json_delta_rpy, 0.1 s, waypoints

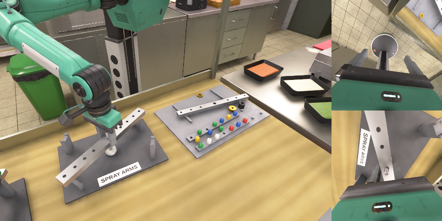R 445 -655 78, 1 0 -100, -100 -3 -1, 34. L 370 26 353, 1 0 -100, 0 -100 0, 110. Base. Camera 823 -899 549, -42 64 -65, 83 56 1

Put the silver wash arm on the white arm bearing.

{"right": {"position": {"x": 0.0, "y": 0.0, "z": -29.4}, "rotation": {"roll": 0.1, "pitch": -0.1, "yaw": 0.0}, "grip": 0.22}, "left": {"position": {"x": -0.1, "y": 0.8, "z": -0.3}, "rotation": {"roll": 0.3, "pitch": 0.4, "yaw": 0.0}}, "base": {"forward": 0.5, "left": -0.2, "turn_left": 0.0}}
